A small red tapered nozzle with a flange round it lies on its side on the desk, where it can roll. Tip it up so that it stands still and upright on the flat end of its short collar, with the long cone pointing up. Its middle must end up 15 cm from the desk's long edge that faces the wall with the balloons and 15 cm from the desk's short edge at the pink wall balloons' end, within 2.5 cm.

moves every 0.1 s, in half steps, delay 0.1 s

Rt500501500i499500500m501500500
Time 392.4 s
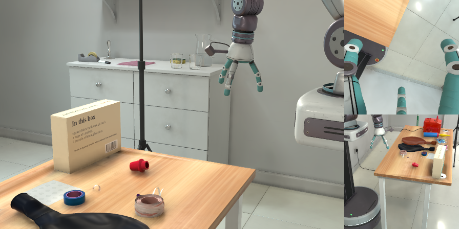C515 R545554540493599512550494586119t500431623i559534623m441534623e571458499

R497502500501494501500t500512500i490494500m510494500
R491506498504486501500
R478512494507472501500t500511499i491495499m509495499
R464520492513454501500t500507499i491495499m509495499
R448530488520434502500t500506500i490494500m510494500
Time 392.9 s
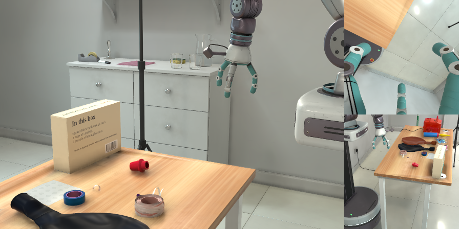C515 R542555539491599514538490592098t500444623i548528623m452528623e570458499

R436536485528418501500t500505500i490494500m510494500
R424540483534408501500t500505500i489494500m511494500
R420544481535404500500t500506500i490494500m510494500
R417546482537404495500t500508500i490494500m510494500
R415546480536404492500t500509500i496498500m504498500
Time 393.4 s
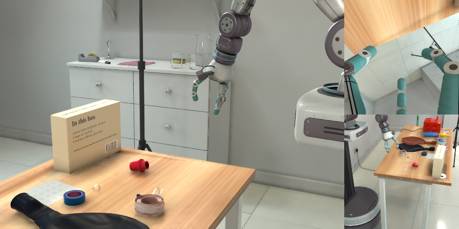C515 R524565536475593527467466588070t500453623i534520623m466520623e561463499

R413546480533404487500t500509500i496497500m504497500
R410546480530402481500t500510500
R410548480527402476500t500504500i493496499m507496499
R410548480523404472500t500515496i478487492m522487492
R411548482517406467500t500505499i494497499m506497499
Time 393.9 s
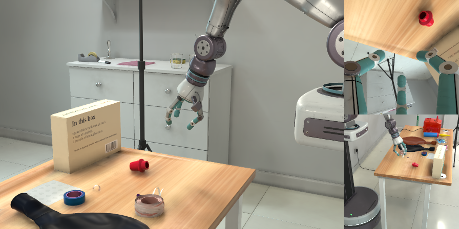C515 R502577532466591525411461522051t500465623i526515623m474515623e546476500

R413546483511406464500t500501500i505503501m495503501
R423540484507414466500t500496502
R434532486504428471500
R451522491503448481500
R470514494501466490500
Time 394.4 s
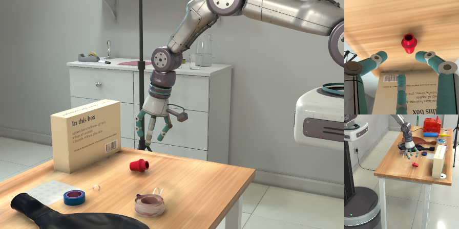C515 R482588527480597512413488452049t500468623i527516623m473516623e533495499

R486506498501482496500
R496502499
hold
R501498501500500500500
hold
